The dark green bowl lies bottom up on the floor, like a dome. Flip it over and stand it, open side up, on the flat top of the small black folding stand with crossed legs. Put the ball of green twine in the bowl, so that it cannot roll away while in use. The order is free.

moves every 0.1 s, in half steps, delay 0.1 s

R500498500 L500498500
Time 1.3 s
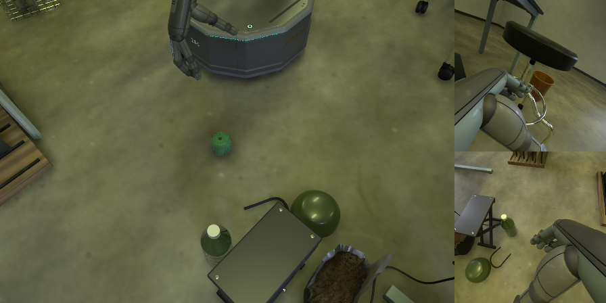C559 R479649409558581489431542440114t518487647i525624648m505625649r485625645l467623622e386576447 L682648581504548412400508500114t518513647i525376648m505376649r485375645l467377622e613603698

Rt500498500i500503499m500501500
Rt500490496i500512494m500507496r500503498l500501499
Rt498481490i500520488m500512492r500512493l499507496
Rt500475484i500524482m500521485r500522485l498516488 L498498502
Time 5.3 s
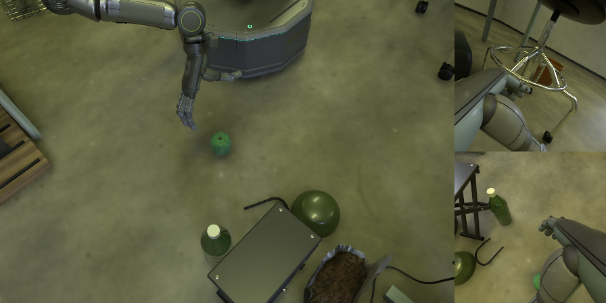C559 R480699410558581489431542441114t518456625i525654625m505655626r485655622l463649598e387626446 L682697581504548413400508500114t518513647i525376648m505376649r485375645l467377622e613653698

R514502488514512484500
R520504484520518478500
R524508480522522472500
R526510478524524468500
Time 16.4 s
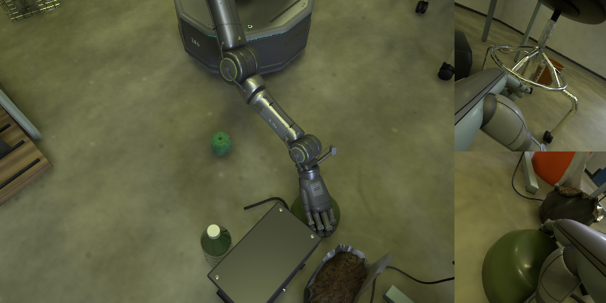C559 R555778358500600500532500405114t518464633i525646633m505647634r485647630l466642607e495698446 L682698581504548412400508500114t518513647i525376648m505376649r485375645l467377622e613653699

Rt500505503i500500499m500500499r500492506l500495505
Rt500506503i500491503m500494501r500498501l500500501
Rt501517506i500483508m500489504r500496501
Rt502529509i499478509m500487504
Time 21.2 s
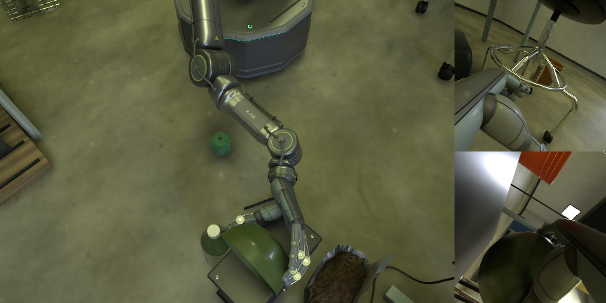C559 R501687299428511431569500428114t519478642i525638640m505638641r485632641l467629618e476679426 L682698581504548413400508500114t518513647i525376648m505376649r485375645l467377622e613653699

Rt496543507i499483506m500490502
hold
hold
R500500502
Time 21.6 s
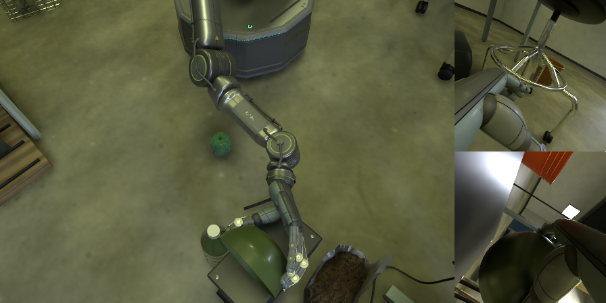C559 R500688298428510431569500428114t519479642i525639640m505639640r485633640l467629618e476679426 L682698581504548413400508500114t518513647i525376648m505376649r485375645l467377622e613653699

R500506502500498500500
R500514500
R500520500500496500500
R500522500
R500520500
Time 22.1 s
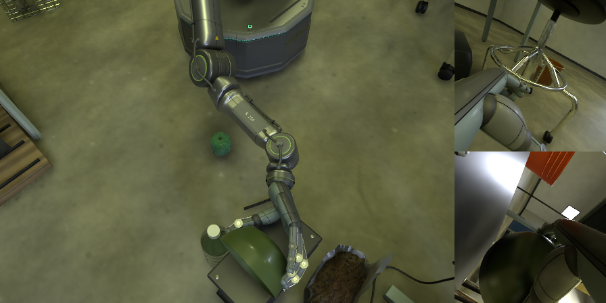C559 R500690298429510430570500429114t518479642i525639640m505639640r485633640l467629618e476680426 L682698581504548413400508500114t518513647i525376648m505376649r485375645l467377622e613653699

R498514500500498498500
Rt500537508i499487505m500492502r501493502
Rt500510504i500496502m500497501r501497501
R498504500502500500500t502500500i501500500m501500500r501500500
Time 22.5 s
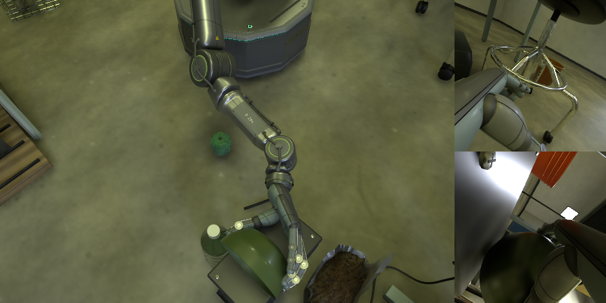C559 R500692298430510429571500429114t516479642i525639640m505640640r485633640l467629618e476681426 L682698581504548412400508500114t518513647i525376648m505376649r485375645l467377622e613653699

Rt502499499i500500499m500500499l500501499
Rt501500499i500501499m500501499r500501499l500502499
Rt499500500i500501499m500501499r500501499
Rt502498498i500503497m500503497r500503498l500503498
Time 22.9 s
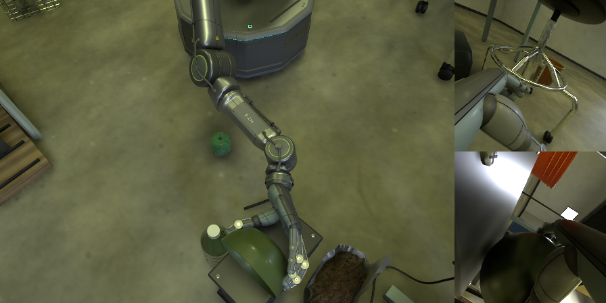C559 R500692298430511429571500430114t517476641i525640639m505641639r485634640l466629618e476681426 L682698581504548412400508500114t518513647i525376648m505376649r485375645l467377622e613653699

Rt507491495i500506495m500507494r501504496l500507494
Rt500488490i500507493m500507492r500511490l500509492
Rt495489486i500508492m500510490r500516485l498511489
Rt495491485i500509491m500508492r500514487l497513486
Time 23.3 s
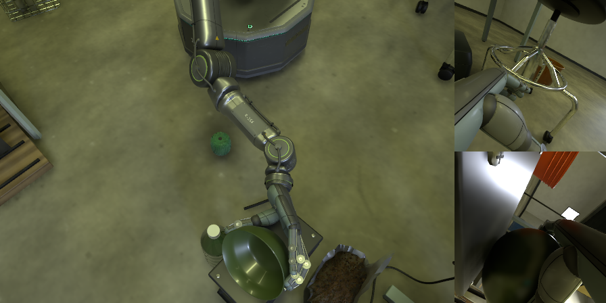C559 R500693298430511430571500429114t521467636i525646634m505647633r485641634l467636613e476681426 L682698581504548412400508500114t518513647i525376648m505376649r485375645l467377622e613653698

Rt500494489r500510491
Rt505493491i499504496r500504497
R498498502t507491490r500501500l499504495
Rt508491491i500499500
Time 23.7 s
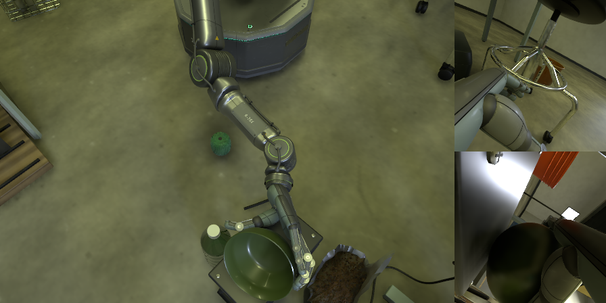C559 R500693298430511430571500430114t511464629i525655625m505655625r485656621l464647601e476681426 L682698581504548412400508500114t518513647i525376648m505376649r485375645l467377622e613653698

Rt507492494i500499501m500499501l499502497
Rt506492494
R502500504t504495496
R508502508
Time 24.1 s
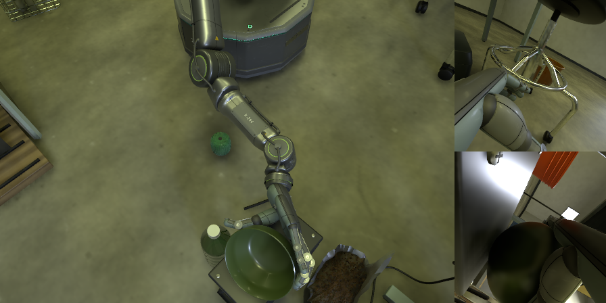C559 R500693298430511429571500430114t517457626i525655625m505655626r485656621l464648600e476681427 L682698581504548412400508500114t518513647i525376648m505376649r485375645l467377622e613653699

R518504518
R524506526
R530508532
R532508534t500499499
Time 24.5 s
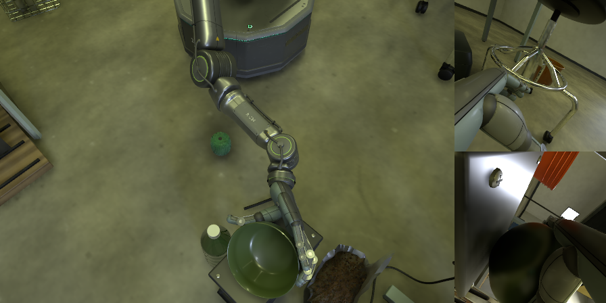C559 R502694300430511430571500430114t519456625i525655625m505655626r485656621l464648601e476682428 L682698581504548413400508500114t518513647i525376648m505376649r485375645l467377622e613653699

R534510536
R534510536t499499499
R536510538
R538510540t499500499
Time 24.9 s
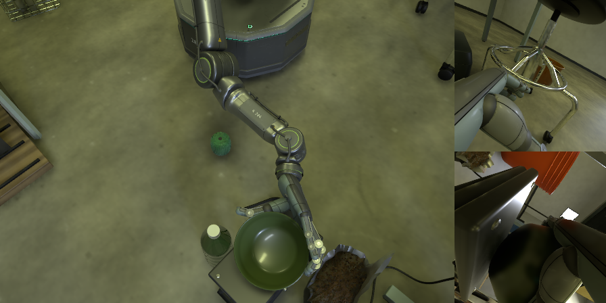C559 R508696306430511429571500430114t519456625i525654625m505655626r485656621l464648601e478686431 L682698581504548412400508500114t518513647i525376648m505376649r485375645l467377622e613653699

R542510544
R548510548
R556504556
R562496564t501500500
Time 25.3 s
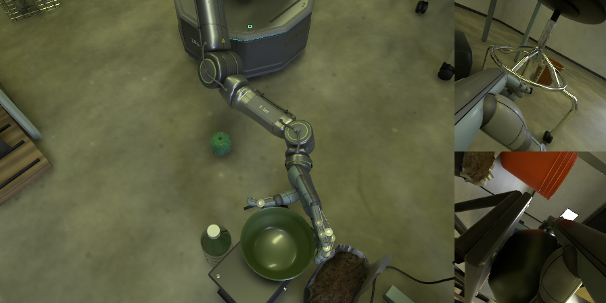C559 R514697312430511429571500430114t517456625i525654625m505655626r485656621l464648601e481691435 L682698581504548412400508500114t518513647i525376648m505376649r485375645l467377622e613653699

R566484568
R566478568
R554478558
R540484542
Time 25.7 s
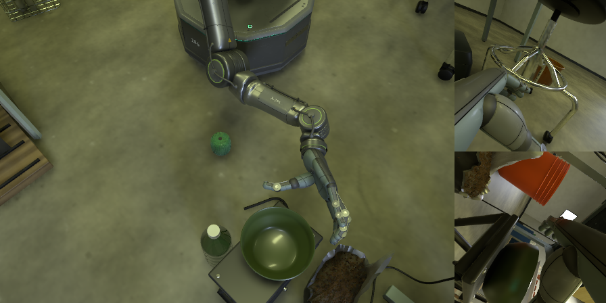C559 R525696323430511429571500430114t518457625i525654625m505655626r485656622l464648601e487695441 L682698581504548412400508500114t518513647i525376648m505376649r485375645l467377622e613653699

R524490524
hold
R504496504
hold
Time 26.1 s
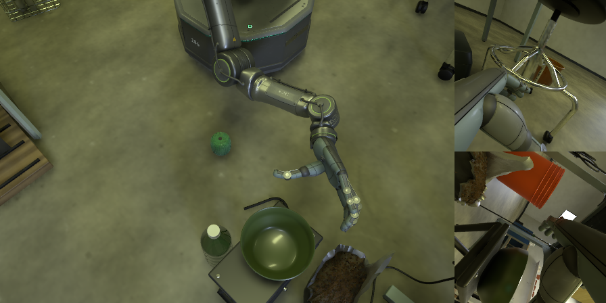C559 R531694329430511429571500430114t518457625i525654625m505655626r485656621l464648601e490697443 L682698581504548412400508500114t518513647i525376648m505376649r485375645l467377622e613653698

hold
hold
R500498500500500494500t500504503i500496504m500496504r500496504l502496505
R500496500500500488500t500507507i500493507m500493507r500492507l502493508
R500494502502500478500t500510510i500490509m500490509r500490509l502490510
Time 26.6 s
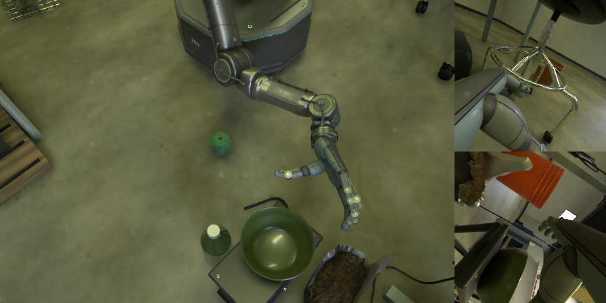C559 R531694329430512430571499430114t518458627i525652627m505653628r485654624l465645604e491697443 L682698581504548412400508500114t518513647i525376648m505376649r485375645l467377622e613653699

R498492506504500468500t500511509i500489509m500489509r500489509l501490509
R492494514506500460500t500511508i500489509m500489509r500489509l501490509
R486492520506502454500t500509505i500489508m500489508r500489509l500490508
R476496530506502452500t500506503i500489508m500489508r500489508l500490507
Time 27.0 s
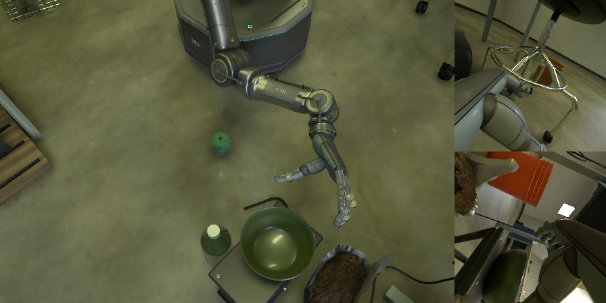C559 R531694330433526430570488429114t518472638i525639639m505639640r485640635l466633615e488697443 L682698581504548412400508500114t518513647i525376648m505376649r485375645l467377622e613653699

R468496538506504452500t500503502i500488508m500489507r500489507l500490506
R458500550508504452500t500502501i500488506m500489505r500489505l501492505
R450502556508504452500t500504502i500488504m500489503r500489503l501493504
R442506564508506452500t500506503i500495502m500495501r500490501
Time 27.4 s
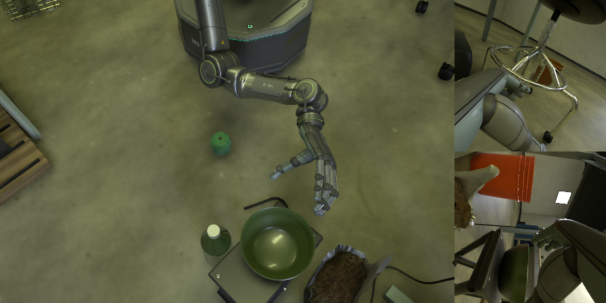C559 R526694337442545432563472427114t518477642i525625648m505625648r485626644l467621623e480699444 L682698581504548412400508500114t518513647i525376648m505376649r485375645l467377622e613653699

R436510570508506452500t500509505i500498501m500496501r500496500l500501500
R430512576510508454500t500510505i500496500m500496500r500497500
R426516582510508454500t500511504
R422520586510510454500t500504501i500499500m500499500l500498501
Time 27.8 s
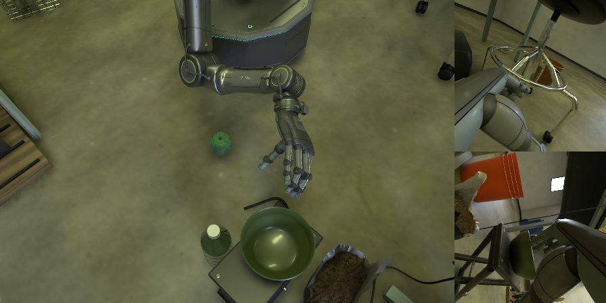C559 R516697349455562436551460424113t518487647i525618650m505619649r485619644l467619624e464703448 L682698581504548412400508500114t518513647i525376648m505376649r485375645l467377622e613653699

R419524590510510454500t500517503i500492501m500495500
R417526594512512454500t500503500i500499500m500499500
R415528596512512454500t500510502i500495501m500497500
R415532598514512454500t500495499i500505499m500502500
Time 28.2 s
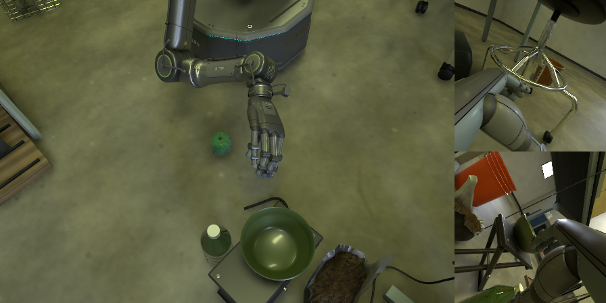C559 R504701364470576442536452420098t518499649i525614650m505616649r485618644l467616626e444704454 L682698581504548412400508500114t518513647i525376648m505376649r485375645l467377622e613653698

R413536600514514454500t500496499
R413540600514514456500
R413544600514516456500
R417548600514516456500
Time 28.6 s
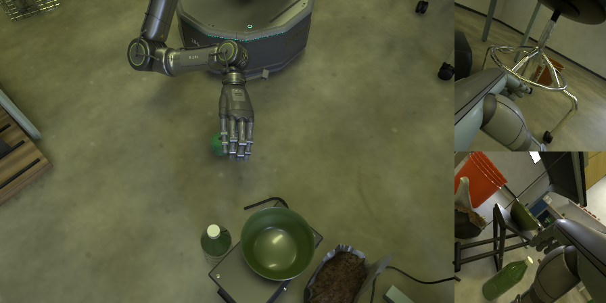C559 R493707378485584448519451415104t518495648i525617649m505617649r485618644l467616626e422701464 L682698581504548412400508500114t518513647i525376648m505376649r485375645l467377622e613653698

R419552600514516456500
R423556598514516456500
R427560594514518456500
R431562592514518456500
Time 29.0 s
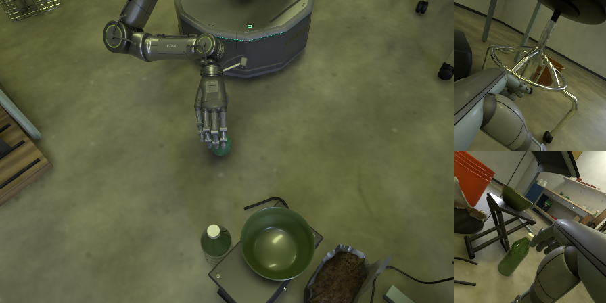C559 R479716397505589455497456410105t518495648i525617649m505617649r485618644l467616626e401695479 L682698581504548412400508500114t518513647i525376648m505376649r485375645l467377622e613653698

R434566588516518458500
R440570586516518458500
R446572580516520458500
R454578576516522458500
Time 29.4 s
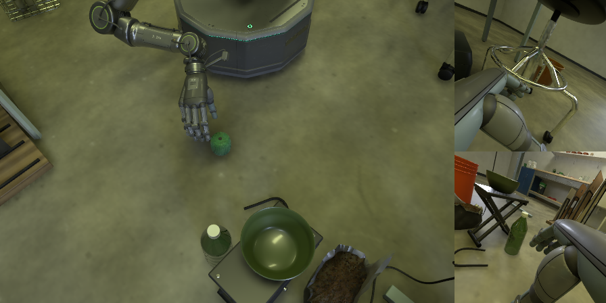C559 R470726410521590461480464409105t518495648i525617649m505617649r485618644l467616626e389690497 L682698581504548412400508500114t518513647i525376648m505376649r485375645l467377622e613653698

R460580570516522460500
R468586564516522460500
R476588558516522460500
R484588552516522462500
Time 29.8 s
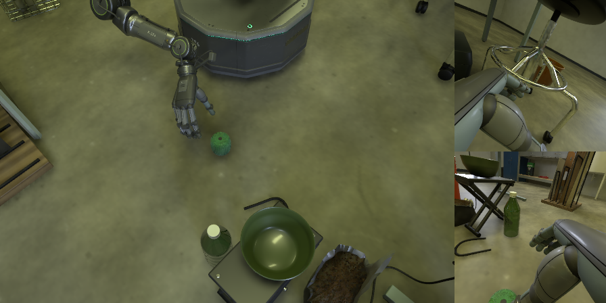C559 R464741423539585465460481410105t518495648i525617649m505617649r485618644l467616626e386689516 L682698581504548412400508500114t518513647i525376648m505376649r485375645l467377622e613653698

R492584544516522466500
R496570532514518474500
R500552522510512480500
R500530512
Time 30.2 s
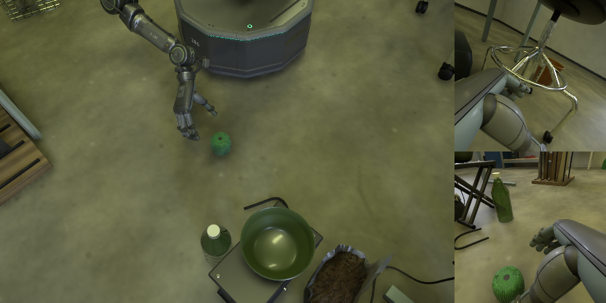C559 R463753430550580466448497415105t518495648i525617649m505617649r485618644l467616626e390693529 L682698581504548412400508500114t518513647i525376648m505376649r485375645l467377622e613653698

hold
R500504502502502498500
hold
hold
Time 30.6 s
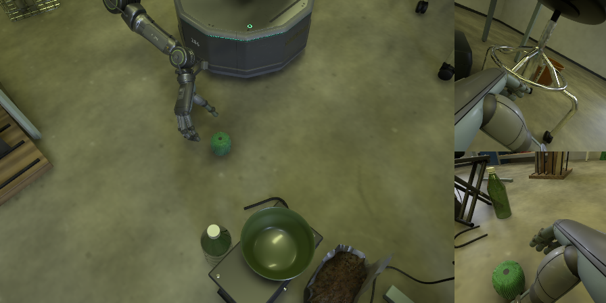C559 R463756431553578467446500416105t518495648i525617649m505617649r485618644l467616626e391694531 L682698581504548412400508500114t518513647i525376648m505376649r485375645l467377622e613653698

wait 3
R498502498
hold
hold
R500500498
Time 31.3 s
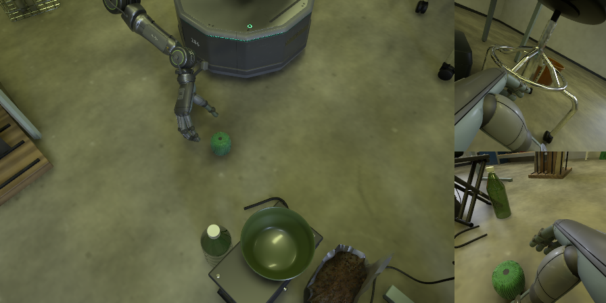C559 R463756431553578467446501416105t518495648i525617649m505617649r485618644l467616626e391694531 L682698581504548412400508500114t518513647i525376648m505376649r485375645l467377622e613653698

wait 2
R500500500
R504504498t500503500i500496500m500497500r500496500l500499501
R510512496t500504501i500497501m500499500
R520528488t501516502i500492501m500495500
R530544482498500500500t500501500i500499500m500498500
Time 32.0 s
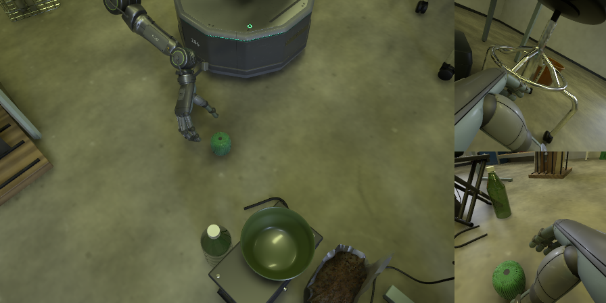C559 R464757431553578467446500416100t518497648i525615649m505615649r486615644l467615626e392695531 L682698581504548412400508500114t518513647i525376648m505376649r485375645l467377622e613653698

R538556476t500499500m500499500r500499500l500499501
R544560476t500509500i500496500m500496500
R542558476t500498499i500500499m500499500l500501500
R536552478t500504500i500497500m500497500l499500500
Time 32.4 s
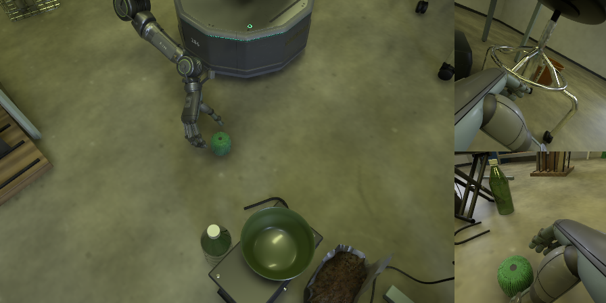C559 R469764428553578466446500416095t518500649i525613650m505613649r486614644l467615627e400703530 L682698581504548412400508500114t518513647i525376648m505376649r485375645l467377622e613653698

R528542482t500492499i500503500m500501500
R522532488
R514520492
Rt500498499
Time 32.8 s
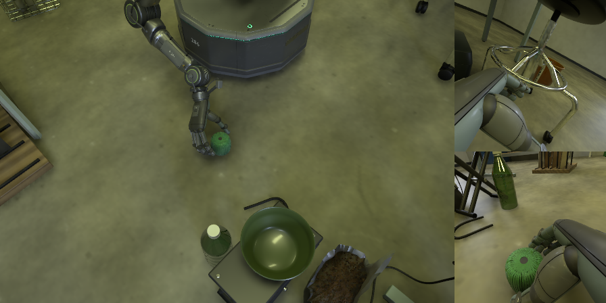C559 R475772424553578466446500416093t518501649i525612650m505611649r486613644l467614627e408708528 L682698581504548412400508500114t518513647i525376648m505376649r485375645l467377622e613653698

hold
hold
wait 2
Rt500504500i500498500m500497500r500496500
Rt500508500i500495500m500493500r500492500l501498501
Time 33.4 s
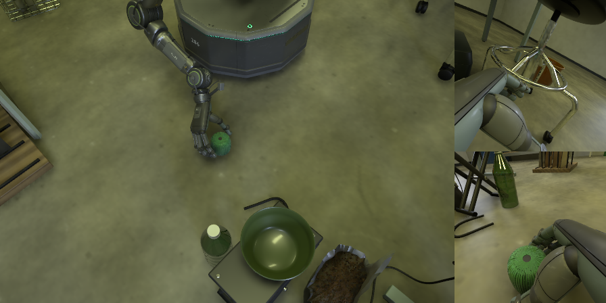C559 R476774424553578466446500416095t518499648i525612650m505612649r486613644l467614627e409709527 L682698581504548412400508500114t518513647i525376648m505376649r485375645l467377622e613653698

Rt500511500i500492500m500490500r500490500l501495502
Rt500511500i500490500m500489500r500489500l501492503
Rt500511500i500490500m499489500r500489500l500490502
Rt500511500i500490500m499489500r500489500l500490501
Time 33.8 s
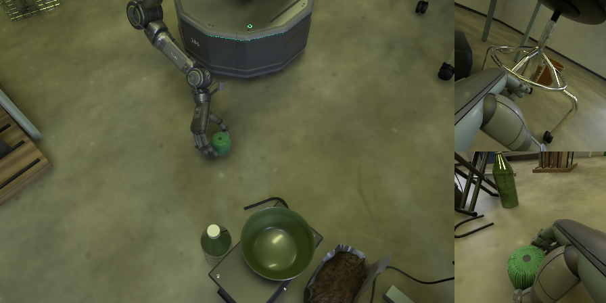C559 R476774424553578466446500416072t518511648i525602650m505600649r486601644l467607630e409709527 L682698581504548412400508500114t518513647i525376648m505376649r485375645l467377622e613653698

Rt500498500i500490500m500501500r500495500l500490500
Rt500502500i500501500m500499500l500495500
Rt500510499i500500499m500498499
Rt500519499i500498499m500495499
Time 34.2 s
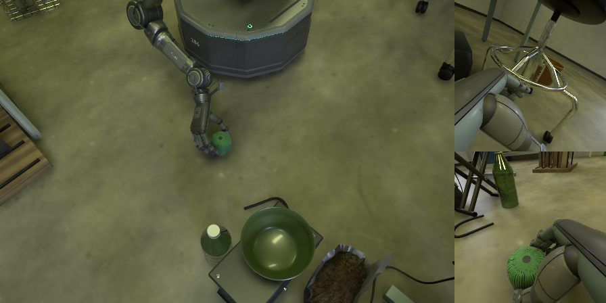C559 R476774424553578466446500416069t518510648i525596650m505598649r486593644l468596630e409709528 L682698581504548412400508500114t518513647i525376648m505376649r485375645l467377622e613653698

Ri500494500
Rt500517499i500491500m501492499r500499500l500499500
Rm501491499r500498500l500498500
hold
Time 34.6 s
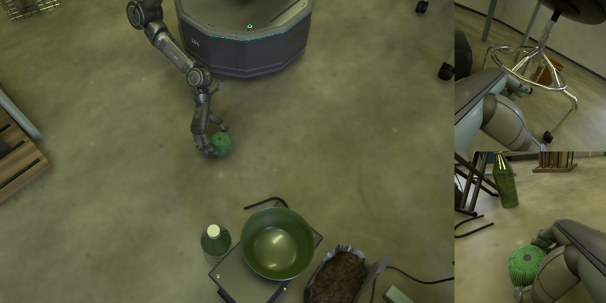C559 R476774424553578466446500416066t518515648i525598649m505599649r486593644l467596630e409709528 L682698581504548412400508500114t518513647i525376648m505376649r485375645l467377622e613653698

hold
R500490500500498500500
R500476496
R504448486500498502500
R506422472500498506500
